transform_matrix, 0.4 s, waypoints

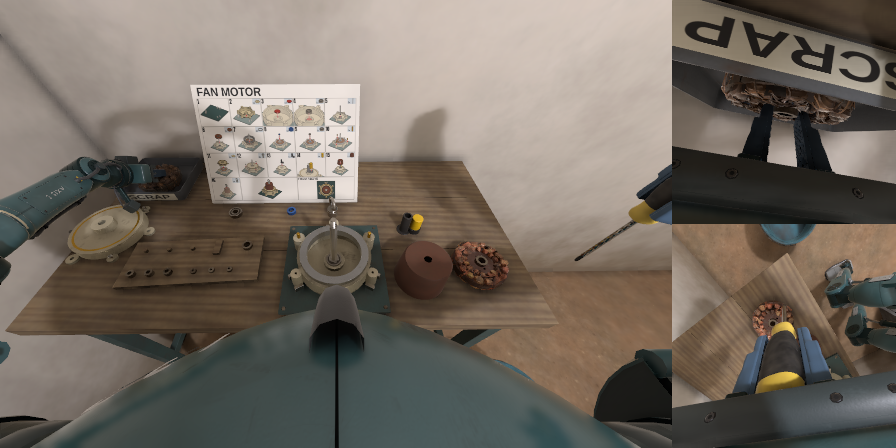R 309 -390 292, 1 3 -100, -94 35 0, 29. L 681 543 44, 80 1 -60, -2 100 0, 23. Base. Head 0 50. Camera 106 0 492, 64 0 -77, 0 -100 0
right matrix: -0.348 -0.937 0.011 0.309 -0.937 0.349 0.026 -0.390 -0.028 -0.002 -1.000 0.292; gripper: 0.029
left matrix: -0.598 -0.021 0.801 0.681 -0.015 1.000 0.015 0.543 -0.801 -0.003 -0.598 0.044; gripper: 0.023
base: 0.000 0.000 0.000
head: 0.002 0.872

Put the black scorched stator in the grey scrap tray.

right matrix: -0.349 -0.937 0.011 0.309 -0.937 0.349 0.025 -0.390 -0.028 -0.001 -1.000 0.293; gripper: 0.000
left matrix: -0.598 -0.021 0.801 0.681 -0.015 1.000 0.015 0.542 -0.802 -0.003 -0.598 0.043; gripper: 0.038
